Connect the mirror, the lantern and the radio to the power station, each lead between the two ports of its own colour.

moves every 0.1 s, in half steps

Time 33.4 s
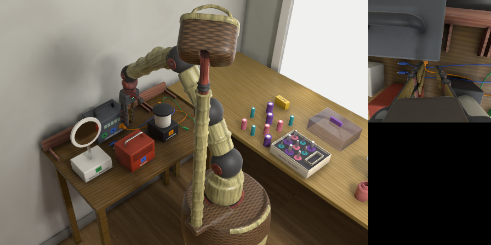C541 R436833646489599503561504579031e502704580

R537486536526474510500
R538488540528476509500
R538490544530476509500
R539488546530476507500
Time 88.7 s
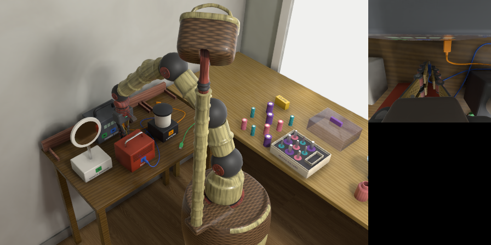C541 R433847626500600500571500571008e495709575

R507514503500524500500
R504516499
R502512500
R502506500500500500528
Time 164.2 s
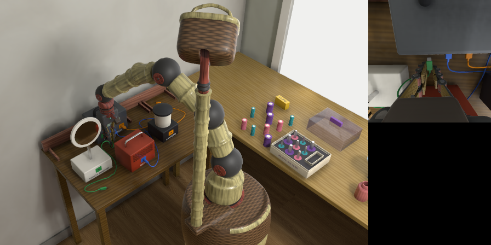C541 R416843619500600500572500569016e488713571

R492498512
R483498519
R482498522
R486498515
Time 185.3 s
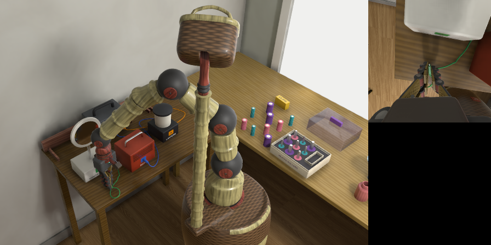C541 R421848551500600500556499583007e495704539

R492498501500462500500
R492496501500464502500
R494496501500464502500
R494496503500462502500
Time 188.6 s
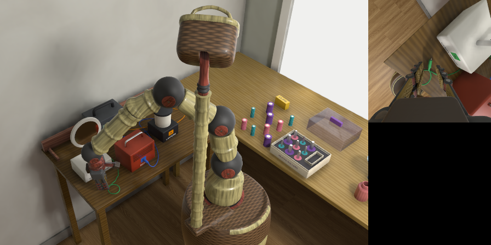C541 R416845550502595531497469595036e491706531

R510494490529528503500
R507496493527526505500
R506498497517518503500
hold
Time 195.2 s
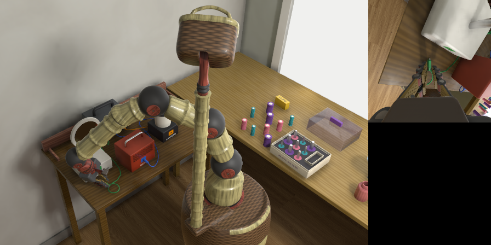C541 R416848553524591535527459587014e479715530

R504500497500502500500
R505506495500504500500
R506508497500504500500
R504508499
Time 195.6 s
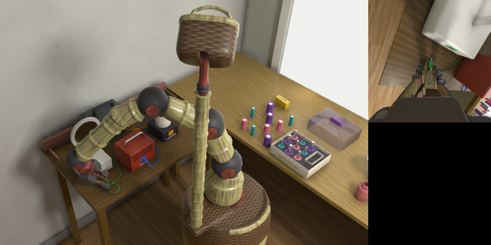C541 R416849552525590534529459587014e478716530

hold
hold
R505500503
R505500507
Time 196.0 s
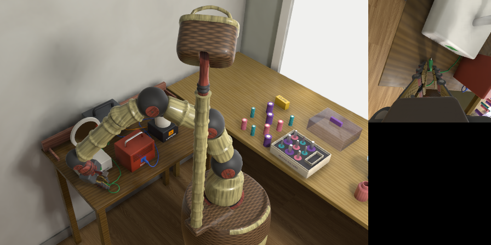C541 R416850553525590534529459587014e477717530

R506500509
R506500509
R505502507496500501500
R505502507492500503500
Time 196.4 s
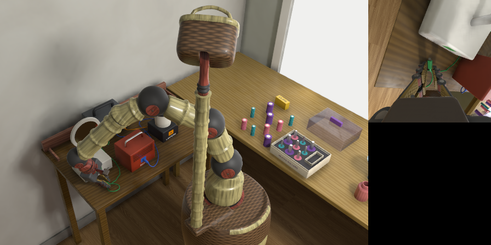C541 R417850555525591533529460587014e478716531

R505502505487500504500
R505502505485500505500
hold
R502500502
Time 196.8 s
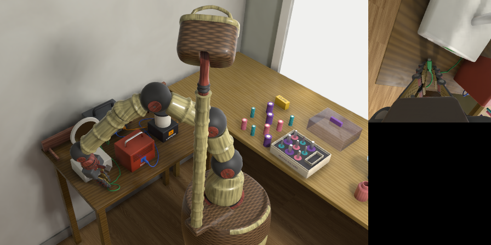C541 R417850555522594526530468590014e480715534

hold
hold
R504500501487500506500
R505500503475500511500
R505500505472500515500
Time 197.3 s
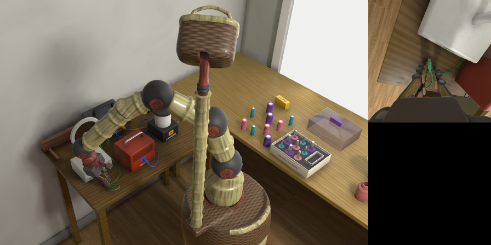C541 R417850556519596519531476592014e482713536

R505500503477498516500
R504498501486498513500
hold
R502498500498500502500
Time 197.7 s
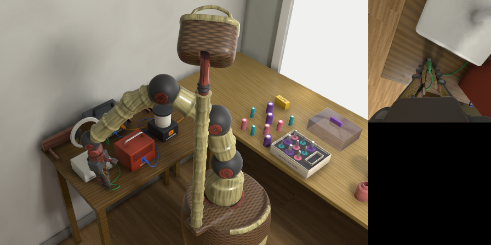C541 R418851556511599508531489594014e486710540

R502496500500500500496
hold
hold
hold
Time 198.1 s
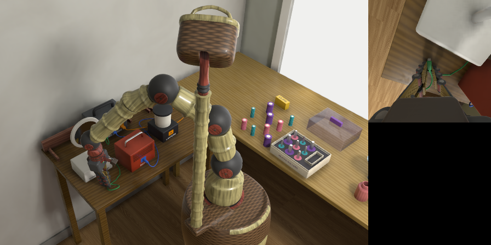C541 R418851556511599508531489594014e486710540

hold
hold
R502498500498500502500
R504502499490500514500
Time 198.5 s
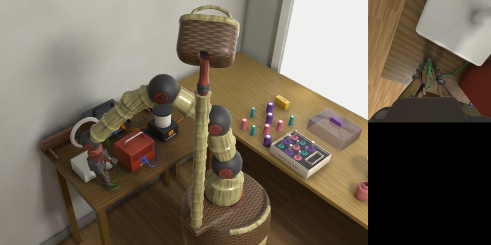C541 R418851556511599508531489594013e487710540

R506504501484500521500
R507504503487500519500
R505506503
hold
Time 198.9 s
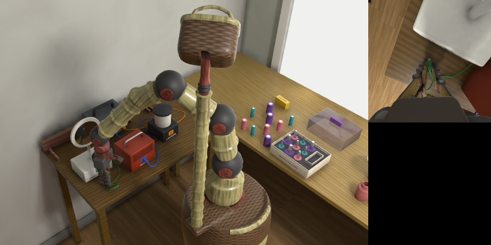C541 R418851557500600500532501595013e491708542

R504506499502500500494
R504506501502500500493
R504506501502500500493
hold
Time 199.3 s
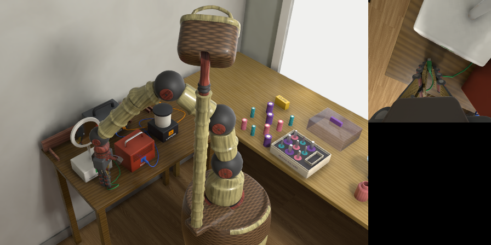C541 R418851556500600500532500595012e491708542

hold
hold
hold
hold
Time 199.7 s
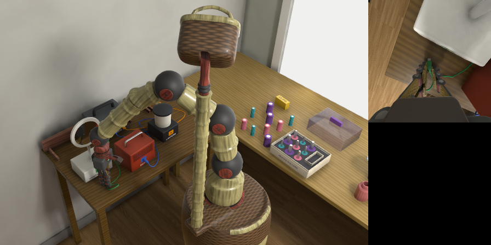C541 R418851556500600500532500595012e491708542

R504482501498508502500
R505460503496516503500
R502458502497524505500
R504474499494530503500
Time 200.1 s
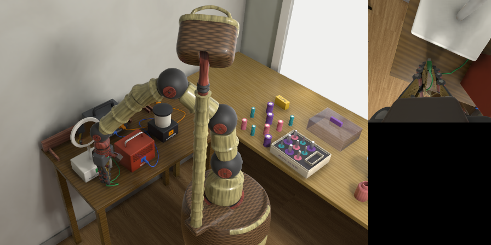C541 R418846557498600498541502591012e495705542

R502490500492532503500
R502492502492534503500
R506482501492534503500
R509472503495532505500
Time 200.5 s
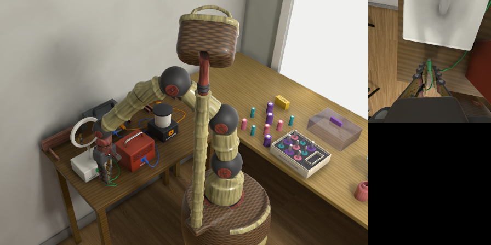C541 R418844557495600494562508578012e498704543

R501476514495528505500
R490490522494524503500
R489500518496516501500
R496500509
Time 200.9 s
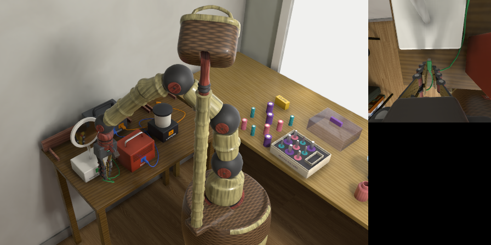C541 R417842560492599491574512567012e499703545

hold
hold
hold
hold
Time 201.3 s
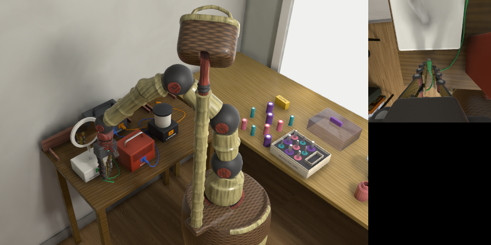C541 R417842561492599492574512566012e499703545

R492498510
R485498519
R484498521
R489498516
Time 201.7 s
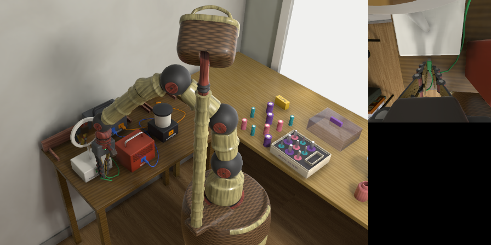C541 R414842564492599492574512566012e497704547

R494496509
R497496507
R499496504
R499498504
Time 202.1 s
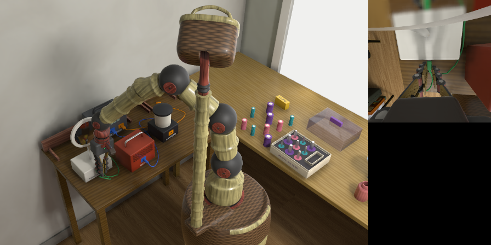C541 R413842565492599492574512566012e496705547

R498498502
hold
hold
R497496505502500500500
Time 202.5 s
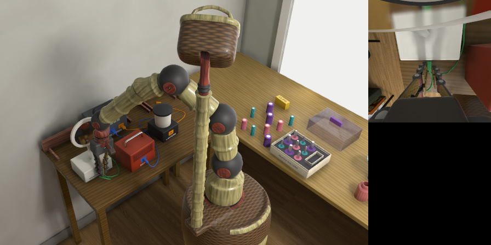C541 R413842565492599492574511566012e495705548

R493496507504500497500
R490496512502500502500
R490496514
R492496512499500506500
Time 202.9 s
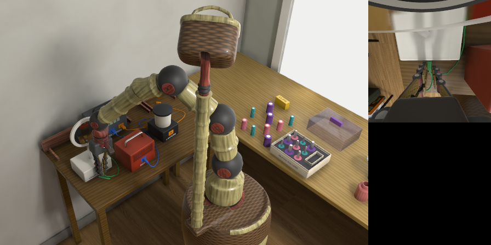C541 R412842566493599492574511567012e494706548

hold
hold
hold
hold
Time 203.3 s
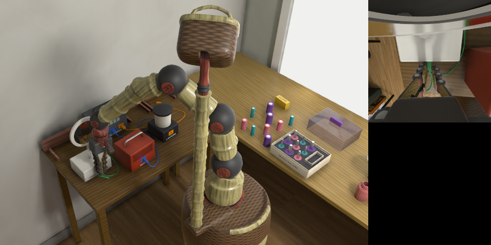C541 R411843567492599491574512566012e494706548

R502496502495500507500
R502496502492500512500
R502496500499500504500
R500496500509502492500
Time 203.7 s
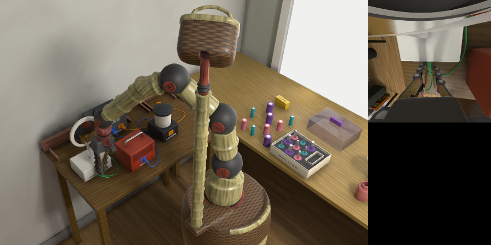C541 R412843567488599488573517566012e496706549

R499496496514500485500
R498496498512500490500
R500496500502498500500
R499496504493500507500
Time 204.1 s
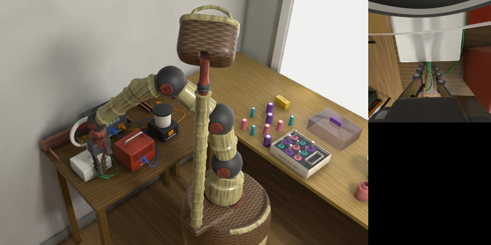C541 R411843567495600495574507567012e493706547

hold
R499496504499500504500
hold
hold
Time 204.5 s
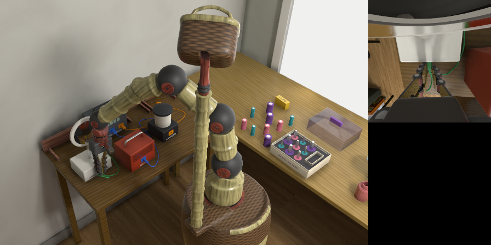C541 R411843567492599492574511566012e494706548

R500498502495500507500
R502498502492500512500
R502498500497500505500
R500496500507500493500
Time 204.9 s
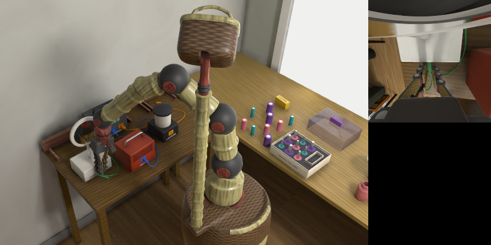C541 R411843567488599489573516566012e495706549

R500496498512500488500
R500496498512500490500
R498496500502500500500
R499496504493500507500
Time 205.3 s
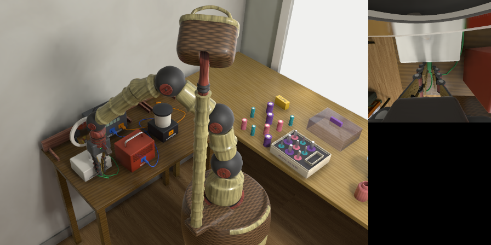C541 R411843567495600495574507566012e493706548

R499496506494500509500
hold
R498496502500500502500
hold
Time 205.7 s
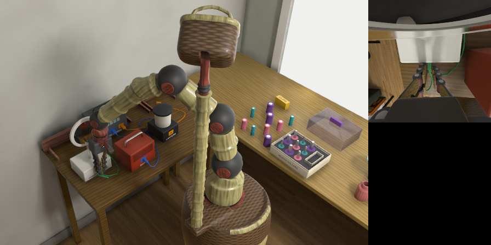C541 R411843568492599492574511566012e494706549

hold
R497496505
R495496507
hold
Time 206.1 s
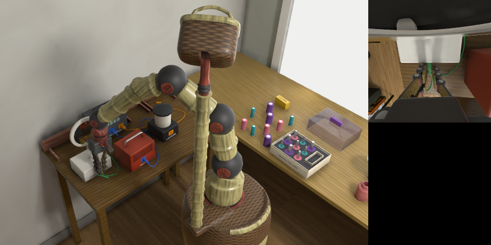C541 R411843568492599492574511567012e493706549

hold
hold
R502496500
R507496495
hold
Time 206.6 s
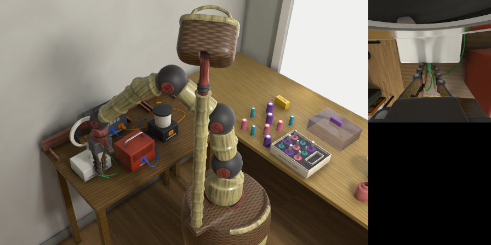C541 R411843568491599492574512566012e494706549

R507496495
R507496495
hold
hold
R504496499
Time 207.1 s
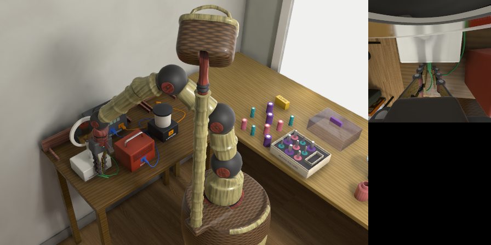C541 R411843568491599493574512566012e494706548

R500496502498500498515
hold
R502496500500500500500
hold
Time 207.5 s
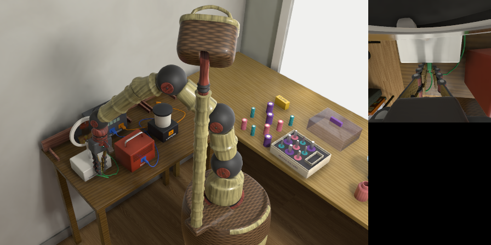C541 R411842568492599492574512566018e494706549

hold
hold
hold
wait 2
R509472496500500500509
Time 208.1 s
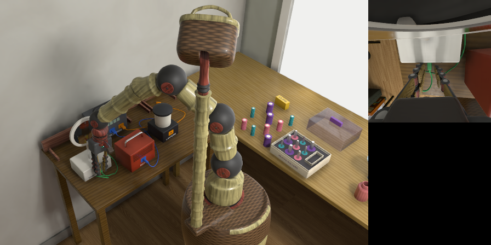C541 R411843568492599492574512566027e494706549

R516446499502500502500
R524422522512494510500
R536420550521490516500
R539420572526490520500
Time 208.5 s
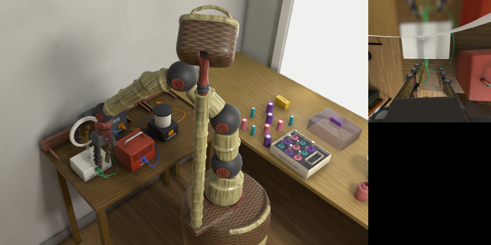C541 R415830572486599499571511570036e506699546

R539426582528490521500
R538432589528492521500
R539438593528492521500
R542446596528492517500
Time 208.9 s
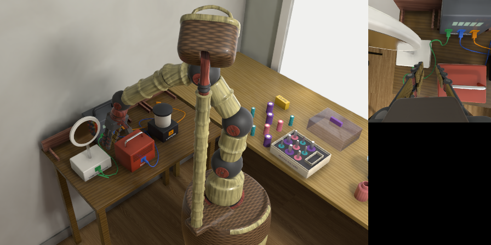C541 R423816590470594516565508576036e524693543

R544456600527492515500
R547470605524492512500
R548482607523492506500
R548498609522492500500
